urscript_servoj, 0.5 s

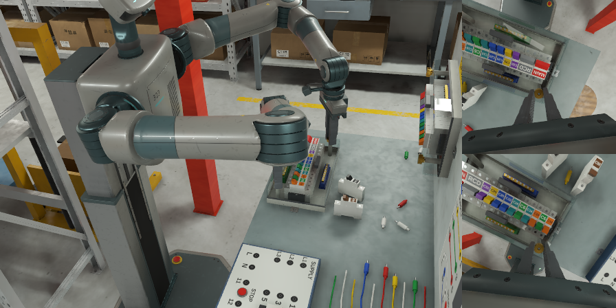R joints 100 10 -112 119 -92 68 94, 432 27 74, 0 0 -100, 24 -97 0, 23. L joints 95 47 -107 109 -92 76 -96, 575 265 75, 0 0 -100, -39 92 0, 22. Torso joints 769. Base. Camera 624 -988 977, -25 76 -61, 97 24 -9
servoj([1.7372, 0.1681, -1.9523, 2.0850, -1.6044, 1.1836, 1.6464]) # right
rq_move(209) # right
servoj([1.6521, 0.8237, -1.8711, 1.8987, -1.6018, 1.3264, -1.6700]) # left
rq_move(211) # left
set_torso([0.769])
set_base([0.000, 0.000, 0.0000])

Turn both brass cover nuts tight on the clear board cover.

servoj([1.7297, 0.1734, -1.9414, 2.0892, -1.6064, 1.1976, 2.4732]) # right
rq_move(237) # right
servoj([1.6545, 0.8220, -1.8729, 1.8997, -1.6002, 1.3243, -2.4722]) # left
rq_move(236) # left
set_base([0.000, 0.000, 0.0006])
